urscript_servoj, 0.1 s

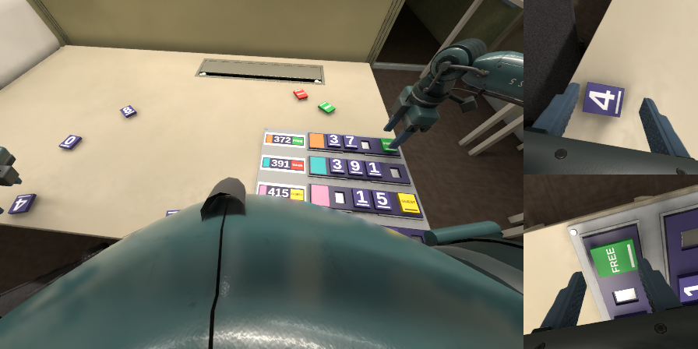R joints 91 78 -100 100 -92 80 -52, 420 -435 55, 2 0 -100, -96 28 -2, 58. L joints 75 86 -88 103 -121 87 111, 378 563 53, 1 46 -89, 100 -1 1, 68. Torso joints 285. Base. Head -8 58. Camera 97 -10 449, 53 -8 -85, -14 -99 0
servoj([1.5852, 1.3621, -1.7372, 1.7474, -1.6011, 1.4008, -0.8996]) # right
rq_move(121) # right
servoj([1.3127, 1.5017, -1.5330, 1.8062, -2.1037, 1.5130, 1.9362]) # left
rq_move(98) # left
set_torso([0.285])
set_base([0.000, 0.000, 0.0000])
set_head([-0.1444, 1.0074])

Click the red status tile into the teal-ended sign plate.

servoj([1.6511, 1.2869, -1.7646, 1.7076, -1.5777, 1.3825, -0.7537]) # right
servoj([1.3174, 1.5017, -1.5376, 1.8061, -2.1033, 1.5129, 1.9363]) # left
set_base([0.000, 0.000, 0.0004])
